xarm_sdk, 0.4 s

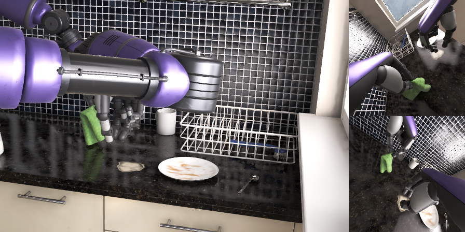R 627 205 112, 0 0 -100, 84 54 0, 24, tips 26 56 217, 41 107 219, 11 107 219, -17 70 116, -38 69 104. L 673 463 154, 0 0 -100, -84 54 0, 0, tips 25 -66 218, 42 -91 219, 11 -93 220, -18 -75 98, -39 -73 89. Camera -12 -1170 614, 52 81 -27, 85 -53 4
right.set_servo_cartesian([627.4, 204.5, 111.8, -179.9, 0.1, 122.8])
right.set_gripper_position(123)
right.move_thumb(26.4, 56.4, 217.4)
right.move_index(41.1, 107.0, 218.9)
right.move_middle(11.0, 106.8, 219.1)
right.move_ring(-17.1, 70.2, 115.9)
right.move_little(-37.5, 68.5, 104.4)
left.set_servo_cartesian([672.9, 462.6, 154.3, 179.9, 0.0, -122.8])
left.set_gripper_position(0)
left.move_thumb(25.3, -65.8, 218.2)
left.move_index(41.5, -90.6, 219.2)
left.move_middle(10.5, -93.0, 220.2)
left.move_ring(-17.8, -75.3, 97.9)
left.move_little(-38.6, -73.1, 89.1)

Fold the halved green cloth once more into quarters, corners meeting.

right.set_servo_cartesian([626.8, 204.7, 112.3, -179.9, 0.1, 122.8])
right.set_gripper_position(126)
right.move_thumb(26.6, 56.4, 217.3)
right.move_index(41.1, 107.6, 219.0)
right.move_middle(11.1, 106.5, 219.2)
right.move_ring(-17.2, 69.9, 116.1)
right.move_little(-36.7, 67.8, 104.2)
left.set_servo_cartesian([649.2, 476.5, 138.8, 180.1, 0.0, -122.8])
left.move_thumb(28.5, -90.9, 210.0)
left.move_index(38.8, -80.6, 215.8)
left.move_middle(9.7, -80.2, 214.2)
left.move_ring(-17.5, -75.8, 97.3)
left.move_little(-37.3, -72.3, 89.6)
